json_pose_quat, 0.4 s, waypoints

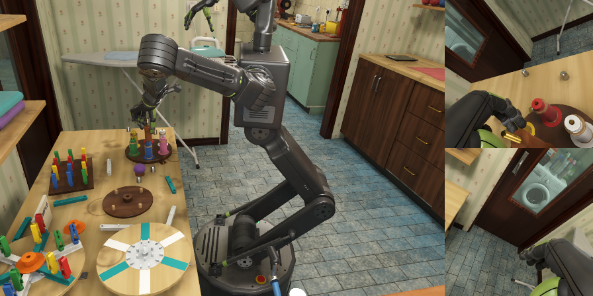R 287 -399 1208, 0 0 -100, 100 0 0, 96, tips 15 -12 123, 21 106 124, 4 106 125, -13 107 122, -28 104 102. L 433 42 891, -1 0 -100, -73 68 1, 40, tips 15 -19 124, 23 -75 125, 7 -74 125, -10 -40 66, -22 -40 60. Base. Camera 106 1141 1437, 2 -87 -49, -100 -6 5
{"right": {"position": [0.287, -0.399, 1.208], "rotation": [0.001, -0.707, -0.707, 0.000], "gripper": 0.096, "thumb": [0.015, -0.012, 0.123], "index": [0.021, 0.106, 0.124], "middle": [0.004, 0.106, 0.125], "ring": [-0.013, 0.107, 0.122], "little": [-0.028, 0.104, 0.102]}, "left": {"position": [0.433, 0.042, 0.891], "rotation": [0.002, 0.401, -0.916, -0.003], "gripper": 0.040, "thumb": [0.015, -0.019, 0.124], "index": [0.023, -0.075, 0.125], "middle": [0.007, -0.074, 0.125], "ring": [-0.010, -0.040, 0.066], "little": [-0.022, -0.040, 0.060]}, "base": [0.000, 0.000, 0.000]}

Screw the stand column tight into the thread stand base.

{"right": {"position": [0.287, -0.401, 1.207]}, "left": {"position": [0.433, 0.039, 0.892], "rotation": [-0.002, 0.698, -0.716, -0.003], "thumb": [0.015, -0.020, 0.124], "index": [0.024, -0.075, 0.125], "middle": [0.007, -0.075, 0.125]}}
